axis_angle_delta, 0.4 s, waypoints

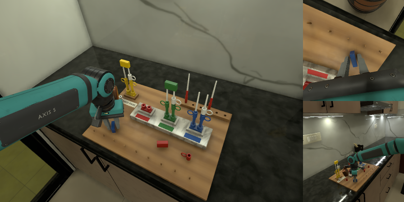R 638 -114 33, 0 0 -100, -33 95 0, 24. Camera 286 -381 587, 66 19 -72, 22 -97 -6

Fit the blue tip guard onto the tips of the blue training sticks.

gripper: 0.0
